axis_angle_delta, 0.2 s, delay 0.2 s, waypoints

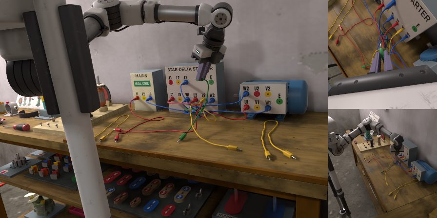R 676 -310 189, 32 38 -87, 76 -65 0, 10. Base. Camera -287 -426 343, 93 26 -26, 24 -97 -11

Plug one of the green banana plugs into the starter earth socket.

position: 4.0 0.1 0.0; rotation: 0.00 0.01 -1.00 31.7; gripper: 0.0
base: 0.0 0.0 0.0
